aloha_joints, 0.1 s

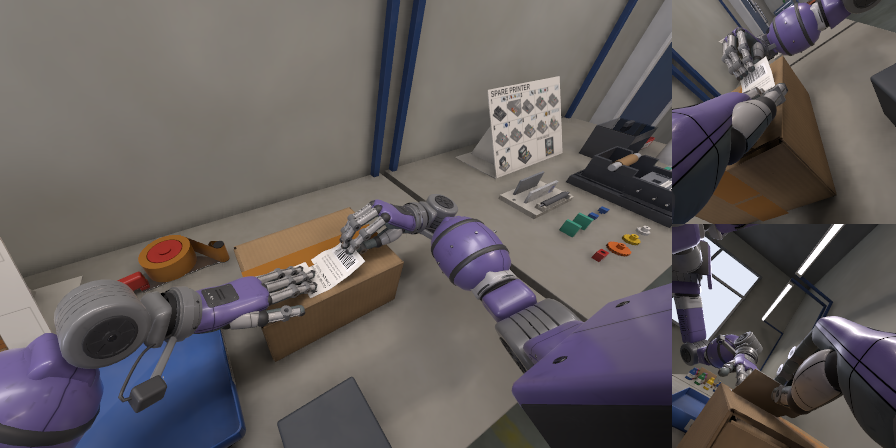R joints 43 35 3 74 136 -99 -83, 437 -227 156, 2 91 -42, 1 42 91, 0, tips 15 41 124, 20 52 125, 4 53 125, -12 49 121. L joints 64 31 -52 116 67 -63 -18, 409 -45 85, 4 -22 -97, -17 96 -23, 32, tips 55 -104 74, 26 -145 95, 4 -157 98, -18 -146 95. Torso joints 432. Base. Head -29 41. Camera 159 -40 503, 66 -36 -65, -48 -88 0
[1.109, 0.544, -0.900, 2.027, 1.161, -1.092, -0.320, 0.34, 0.055, -0.104, 0.074, 0.026, -0.145, 0.095, 0.004, -0.157, 0.098, -0.018, -0.146, 0.095, 0.751, 0.616, 0.048, 1.283, 2.370, -1.726, -1.448, 0.00, 0.015, 0.041, 0.124, 0.020, 0.052, 0.125, 0.004, 0.053, 0.125, -0.012, 0.049, 0.121, 0.432, 0.000, 0.000, 0.000, -0.503, 0.714]

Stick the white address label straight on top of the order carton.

[1.163, 0.524, -0.893, 2.049, 1.168, -1.155, -0.257, 0.32, 0.055, -0.104, 0.074, 0.026, -0.143, 0.097, 0.005, -0.154, 0.101, -0.018, -0.144, 0.098, 0.750, 0.616, 0.049, 1.285, 2.370, -1.726, -1.447, 0.00, 0.015, 0.051, 0.119, 0.020, 0.044, 0.122, 0.004, 0.050, 0.123, -0.012, 0.049, 0.121, 0.432, 0.000, 0.000, 0.000, -0.506, 0.714]
